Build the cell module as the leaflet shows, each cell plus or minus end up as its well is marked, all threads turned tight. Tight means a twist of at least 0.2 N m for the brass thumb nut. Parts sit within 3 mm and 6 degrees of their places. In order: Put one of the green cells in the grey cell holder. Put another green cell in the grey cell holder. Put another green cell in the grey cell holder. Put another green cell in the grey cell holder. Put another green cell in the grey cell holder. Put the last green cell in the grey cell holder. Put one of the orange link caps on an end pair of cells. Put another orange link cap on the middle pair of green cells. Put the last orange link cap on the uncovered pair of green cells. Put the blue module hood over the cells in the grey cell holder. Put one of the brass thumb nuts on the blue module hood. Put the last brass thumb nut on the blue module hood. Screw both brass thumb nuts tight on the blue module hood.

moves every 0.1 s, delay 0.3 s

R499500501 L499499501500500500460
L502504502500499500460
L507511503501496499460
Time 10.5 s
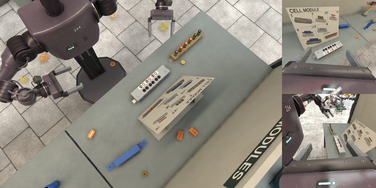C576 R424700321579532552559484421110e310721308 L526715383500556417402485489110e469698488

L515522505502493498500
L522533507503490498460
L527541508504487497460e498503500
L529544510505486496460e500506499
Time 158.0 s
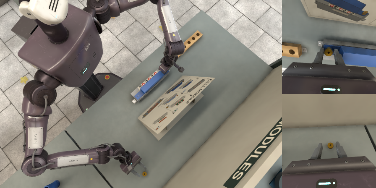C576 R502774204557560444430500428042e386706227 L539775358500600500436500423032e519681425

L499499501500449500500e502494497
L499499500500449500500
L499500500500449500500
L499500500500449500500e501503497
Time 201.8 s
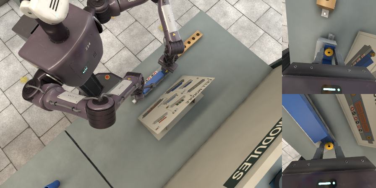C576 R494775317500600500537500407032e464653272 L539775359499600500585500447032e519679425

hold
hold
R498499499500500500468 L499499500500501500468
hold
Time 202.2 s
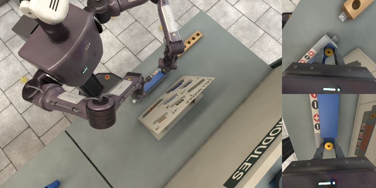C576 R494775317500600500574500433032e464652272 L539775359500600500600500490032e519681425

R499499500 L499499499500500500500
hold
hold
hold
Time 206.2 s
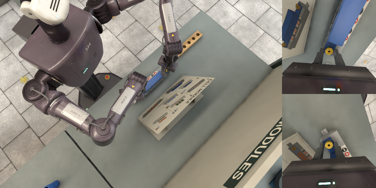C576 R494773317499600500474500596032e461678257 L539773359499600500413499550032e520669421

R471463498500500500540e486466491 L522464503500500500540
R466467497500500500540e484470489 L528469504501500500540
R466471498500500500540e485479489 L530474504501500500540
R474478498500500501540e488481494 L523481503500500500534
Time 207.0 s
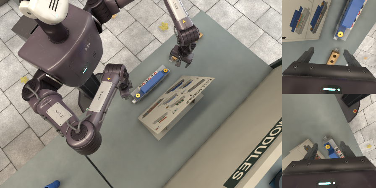C576 R476746315500600500473500596076e452651251 L555748361500600500413500550100e518659422

hold
hold
hold
hold
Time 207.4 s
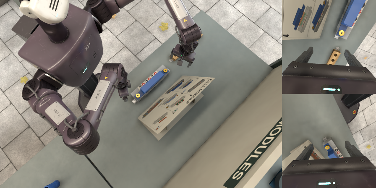C576 R475745316499600500473500596100e451648252 L557748362500600500413500550100e518658422

hold
L498499500
hold
hold
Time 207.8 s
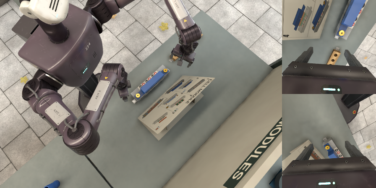C576 R475745315499600500473500596100e451648252 L557748362500600500413500550100e518658422

hold
hold
hold
hold
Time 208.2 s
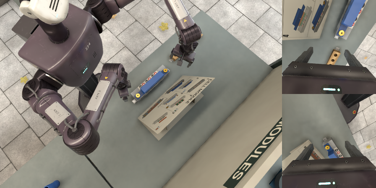C576 R475745315499600500473500596100e451648252 L557748362500600500413500550100e518658422

done
